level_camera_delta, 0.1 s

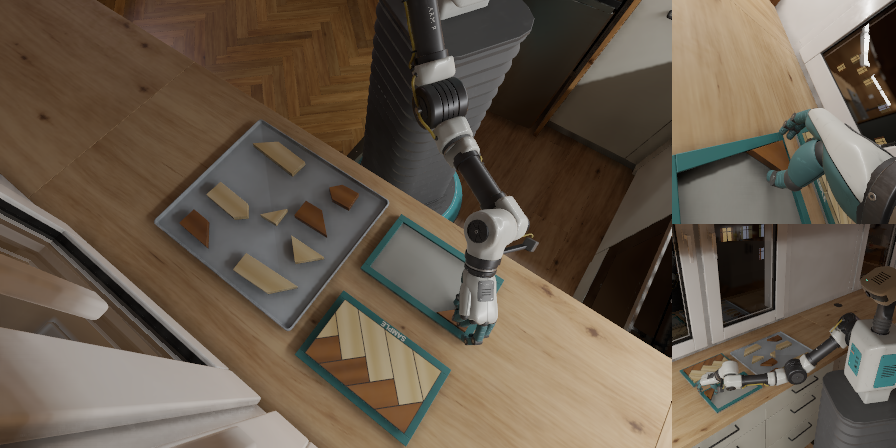R 267 821 141, -21 96 -17, 13 -15 -98, 60, tips 15 9 124, 24 84 126, 6 84 126, -10 42 59, -22 41 53. Base. Camera 851, -1 91 41, 100 1 0

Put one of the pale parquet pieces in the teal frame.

R501498493500500500509t500496500i500505500m500505500r500497504l501498503 B500500500
